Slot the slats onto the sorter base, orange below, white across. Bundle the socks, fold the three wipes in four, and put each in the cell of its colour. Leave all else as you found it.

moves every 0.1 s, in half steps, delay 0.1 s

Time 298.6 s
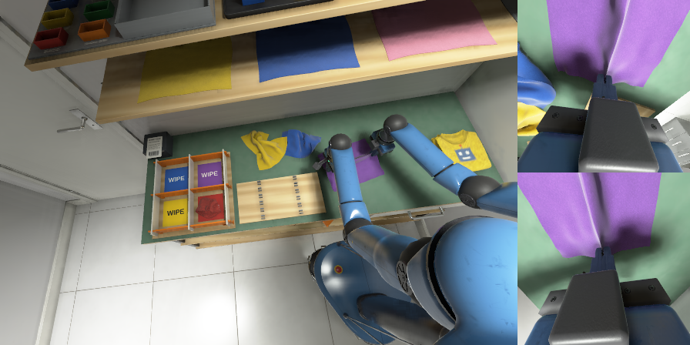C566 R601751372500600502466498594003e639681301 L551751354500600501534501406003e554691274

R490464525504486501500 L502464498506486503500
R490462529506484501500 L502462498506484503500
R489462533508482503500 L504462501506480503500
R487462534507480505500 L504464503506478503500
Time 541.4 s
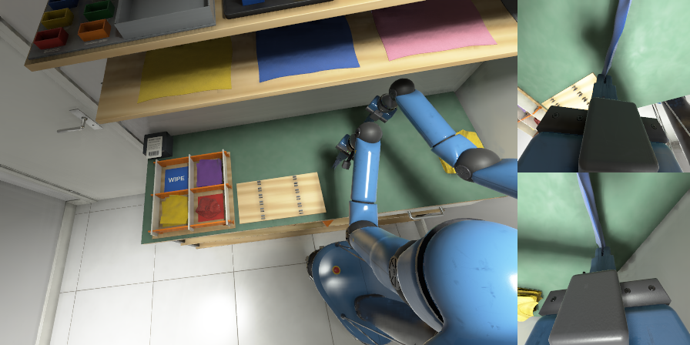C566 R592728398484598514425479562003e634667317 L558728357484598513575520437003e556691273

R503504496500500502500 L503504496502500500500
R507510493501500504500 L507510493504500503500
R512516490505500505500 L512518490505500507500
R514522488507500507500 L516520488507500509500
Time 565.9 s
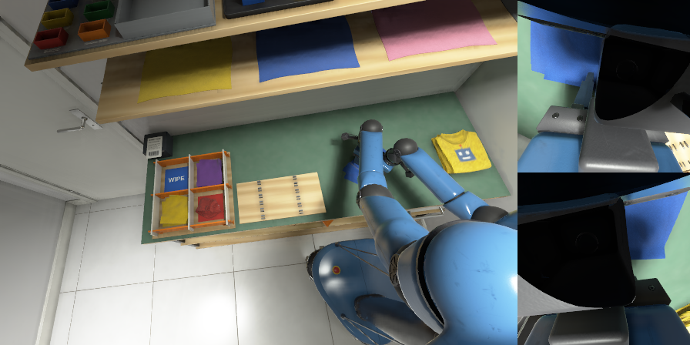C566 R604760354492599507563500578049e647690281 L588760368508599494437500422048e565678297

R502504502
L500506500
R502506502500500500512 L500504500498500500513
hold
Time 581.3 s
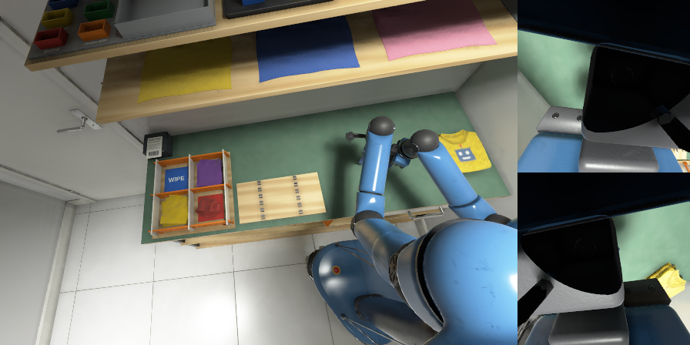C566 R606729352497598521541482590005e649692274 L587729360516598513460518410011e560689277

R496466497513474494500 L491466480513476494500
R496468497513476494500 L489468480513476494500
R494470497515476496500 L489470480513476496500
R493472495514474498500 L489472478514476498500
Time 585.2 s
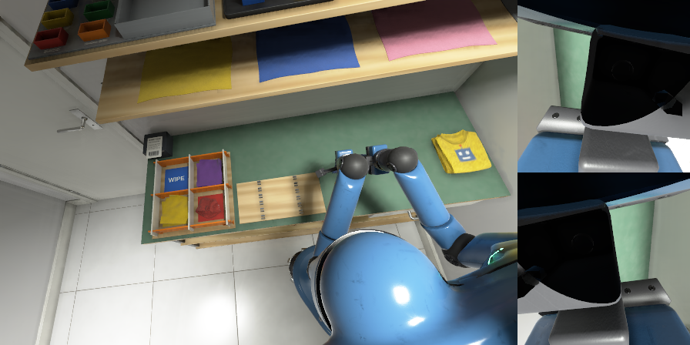C566 R566712345486589544492455589005e619694262 L545712343506589546508545411011e520695249

B500548500
B500551499
B500553499
B500555499
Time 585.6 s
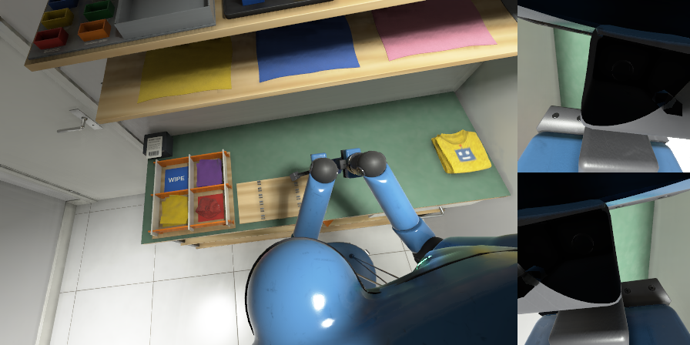C566 R546712344486589544492455589005e597694260 L525712342506589546508545411011e498695247

B500556499
B500559499
B500560500
B500561500
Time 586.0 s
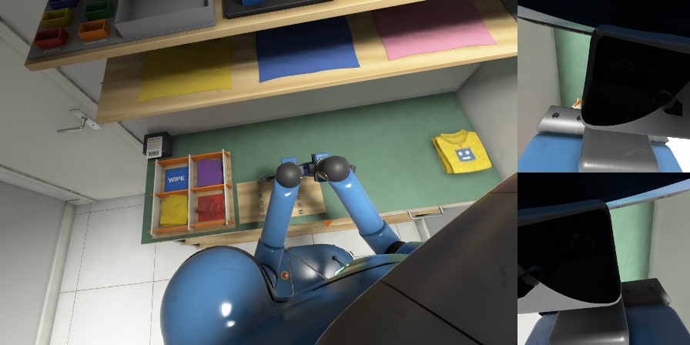C566 R520712341486589544492455589005e571694257 L499712339506589546508545411011e472695244

B500561499
R500500500 B500562499
B500563499
B500563499
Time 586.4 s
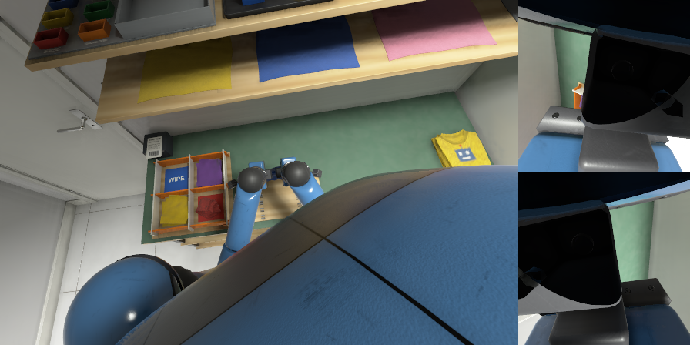C566 R493712339486589544493455589005e544694255 L472712337507589546508545411011e444695242

B500563499
B500562500
B500562499
B500561499
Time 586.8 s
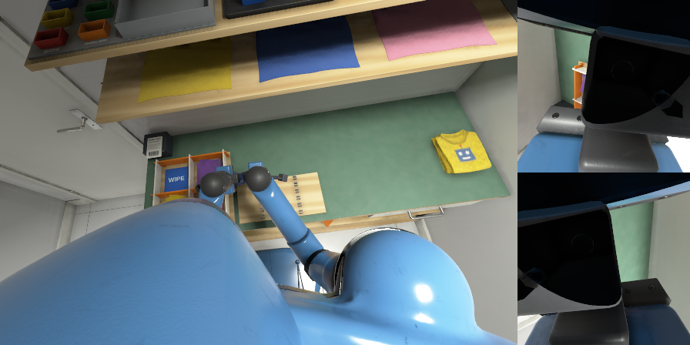C566 R462712336486589544493455589005e516694252 L441712334507589546507545411011e417695240

B500560499
B500558500
B500557499
B500555499
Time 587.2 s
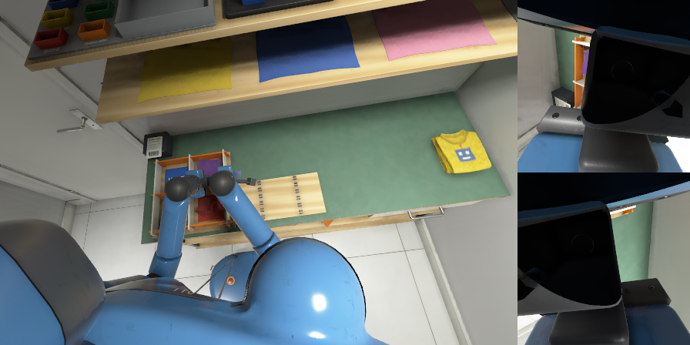C566 R440712334487589544493455589005e490694250 L418712332507589546507545411011e391695238

B500554499
B500551500
B500549500
B500546500
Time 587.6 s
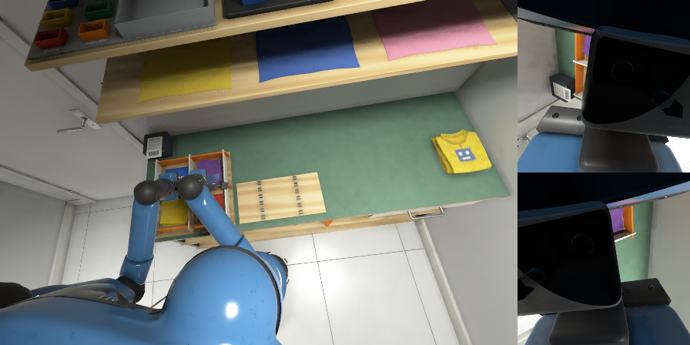C566 R417712332487589544493455589005e467694248 L396712331507589546507545411011e368695236

B500543499
B500540499
B500538499
B500535500
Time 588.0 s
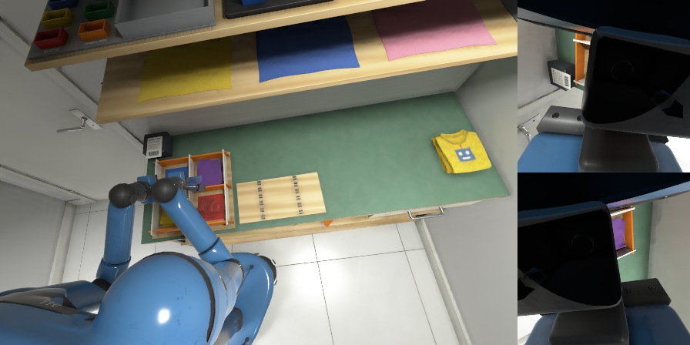C566 R397712331487589544493455589005e449694246 L376712329507589546507545411011e349695234

B500531500
B500527500
B500523500
B500520500
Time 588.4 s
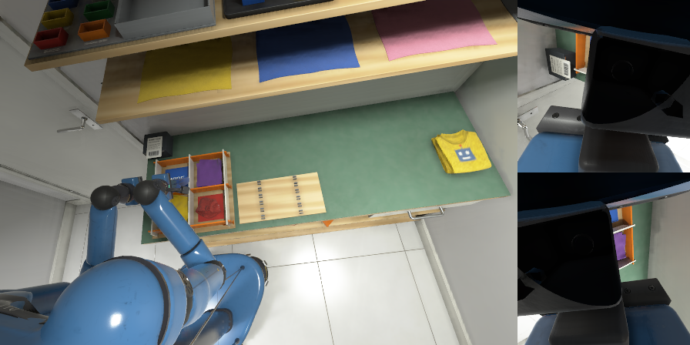C566 R386712330487589544493455589005e437694246 L365712328507589546507545411011e337695234

B500516499
B500512499
B500509500
hold
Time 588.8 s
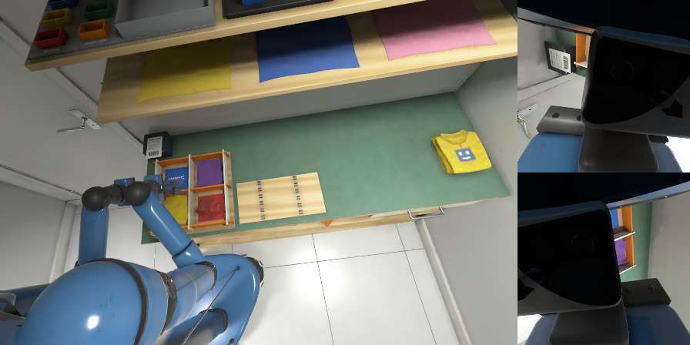C566 R380712329487589544494455589005e431694245 L359712328507589546507545411011e331695233

hold
hold
hold
hold
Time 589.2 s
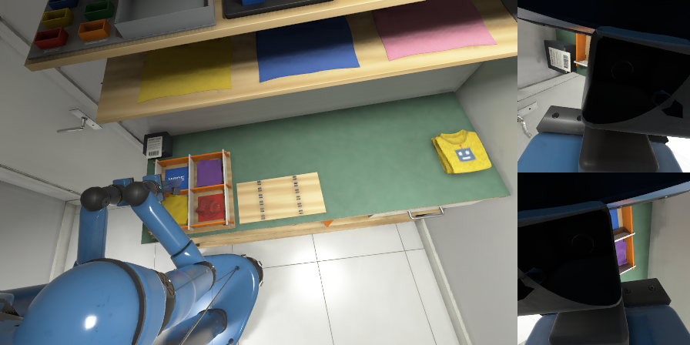C566 R381712329487589544494455589005e431694245 L360712328507589546507545411011e331695233

hold
hold
R499498508 L499498508
R499498518 L499498518
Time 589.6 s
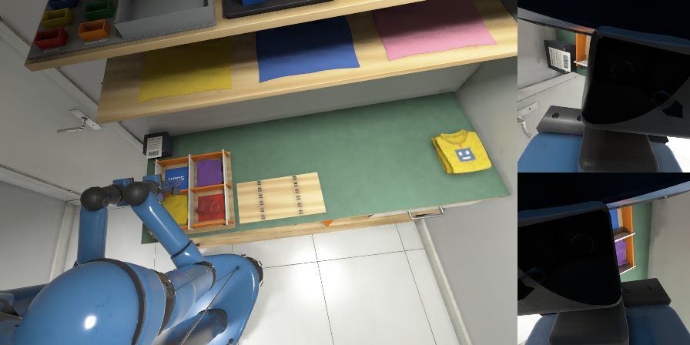C566 R380712331487589544494455589005e430694246 L360712329507589546507545411011e331695234

R497496530 L497496530
R496496542500498500500 L494496540
R494494550 L493494549500498500500
R494492554 L492494553
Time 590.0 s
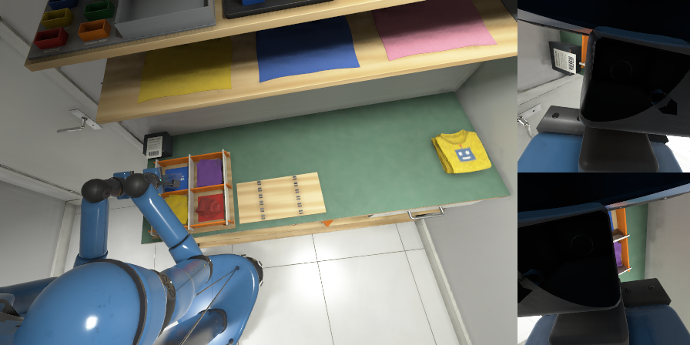C566 R380711339486589544493455589005e427693252 L359711337507589546507545411011e333694241

R494492556502498500500 L492492555
R494494556 L492494555
R494500556 L492500553500498500500
R496508556500498500500 L492508551
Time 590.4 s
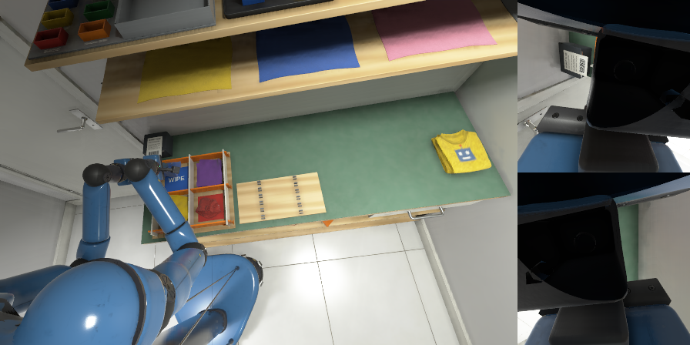C566 R378710351486589544492455589005e423690262 L357710349507589546508545411011e335691252

R496520552 L492520551
R497528548 L495530548
R497532544 L495532546
R498534542 L495532544
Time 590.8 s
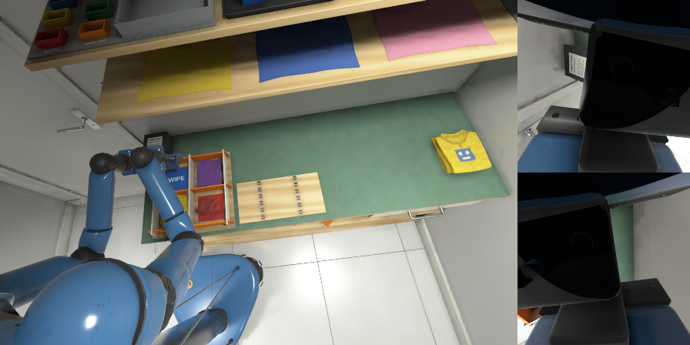C566 R377717364485589543491455589005e420687269 L356717362507589546508545411011e336689259

R498530538500500500500 L494530538
R499526534498500500500 L495526532498500500500
R498520526 L496520524
R500514516 L497514518
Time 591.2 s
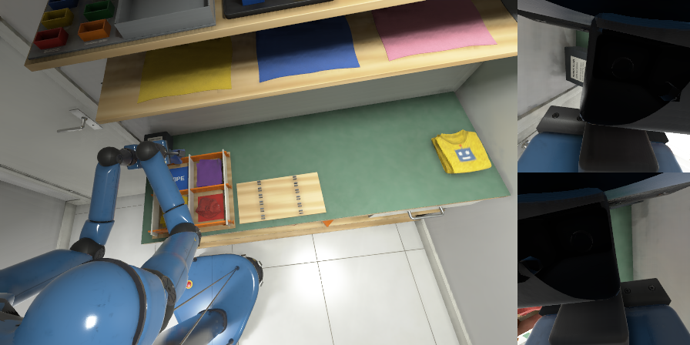C566 R376722371485589542492456589005e419684274 L355722369507589544508544411011e336687265

R501508506 L499508508
hold
hold
hold
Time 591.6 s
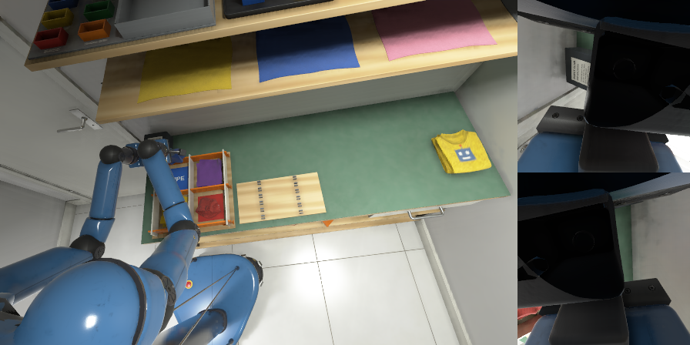C566 R376723371485589543492456589005e419684275 L355723369507589545508544411011e336686266

hold
hold
hold
hold
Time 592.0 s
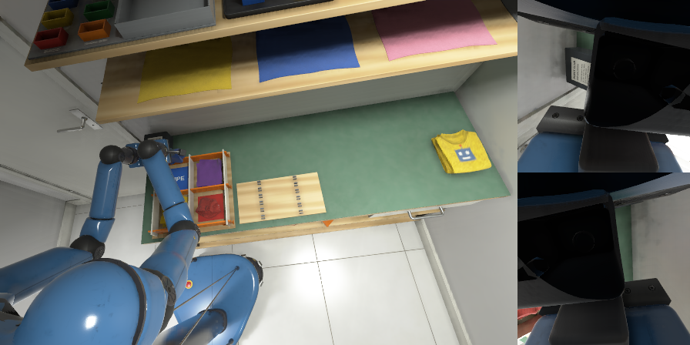C566 R376723371485589543492456589005e419684275 L355723369507589545508544411011e336686266

R500506498 L498504498
R500512500 L498512498
R502520500 L498522500
R502528500 L498528500
R501536496 L499534496
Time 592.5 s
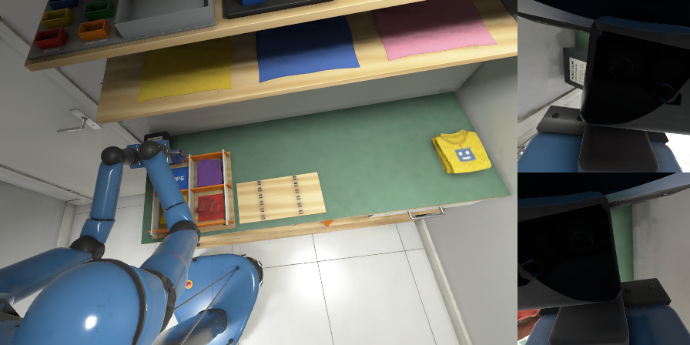C566 R376726371485589542491456589005e419684275 L355727369507589545508544411011e336686265

R501538490 L499536492
R503534480 L501534482
R504530472 L502530472
R505526468502500500500 L503526468502500500500
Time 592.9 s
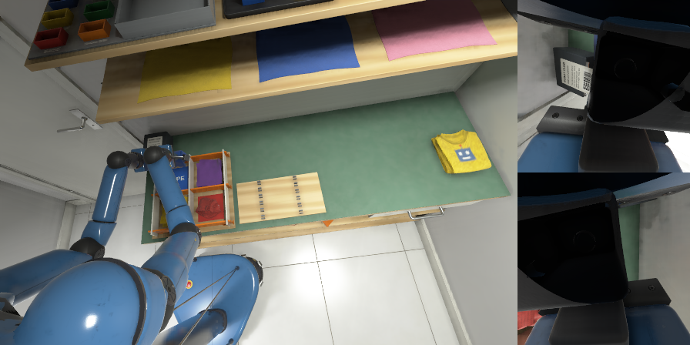C566 R376734369485589543491456589005e420686271 L355734367507589545508544411011e336688261

R505526466 L503526468
R505526468502500498500 L501526468
R504528470 L501528468
R504530470 L503530470
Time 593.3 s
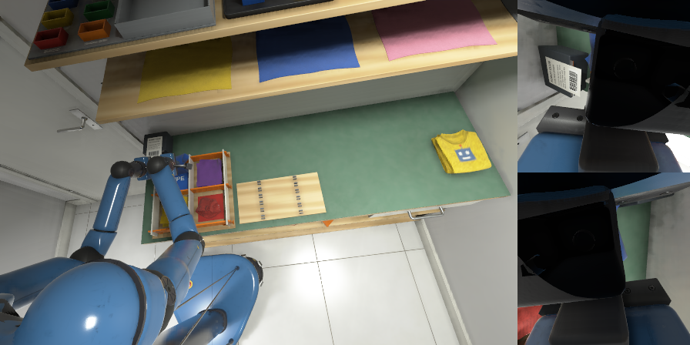C566 R377740362485589544491455589005e422689265 L356740360507589546508545411011e335691254

R504528470 L503530470
R503530470 L501530470
R503530470 L501528470
R505528468 L503528468
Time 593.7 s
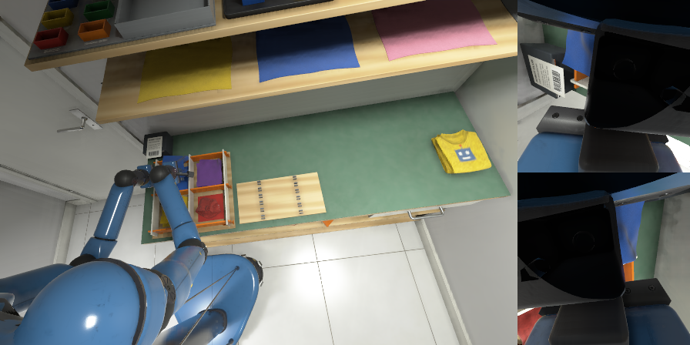C566 R377746356486589544491455589005e424691259 L356746354507589545508545411011e334692249

R505526468498500500500 L503528468498500502500
R504524470496500499500 L503526470496500501500
R504522474496500499500 L502522474
R501518480496500499500 L501516480496500499500
